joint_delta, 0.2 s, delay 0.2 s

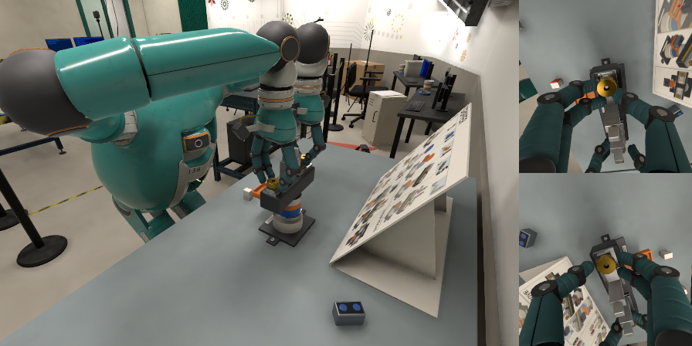R joints 130 74 -83 103 -68 95 86, 486 -198 169, 0 0 -100, -89 46 0, 31, tips 0 -24 145, 12 24 147, -12 24 147. L joints 133 28 -76 70 -73 97 49, 503 -77 167, 0 -1 -100, 92 -40 0, 11, tips 0 17 144, 12 -17 146, -12 -6 143. Torso joints 393. Base. Camera 652 -601 433, -38 78 -50, 90 43 -2

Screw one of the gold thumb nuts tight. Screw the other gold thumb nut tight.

R500501500500500500499499t500500500i500500500m500500500 L485493527498478520166503t500503500i500499500m500498501 B500500500
